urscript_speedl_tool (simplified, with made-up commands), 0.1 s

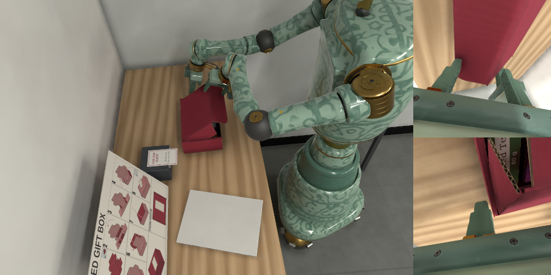R -146 998 1070, -27 96 -9, 7 -8 -99, 0. L -42 931 990, -40 86 32, -91 -40 -6, 68. Base. Camera 1099, -6 78 62, 100 8 0

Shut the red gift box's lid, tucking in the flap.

right: speedl(in_tool([0.007, 0.006, 0.070, 0.00, 0.00, 0.00]), a=5)
right: rq_move(255)
left: speedl(in_tool([0.000, 0.000, 0.000, 0.00, 0.00, 0.00]), a=5)
left: rq_move(98)
set_base([0.000, 0.000, 0.00])
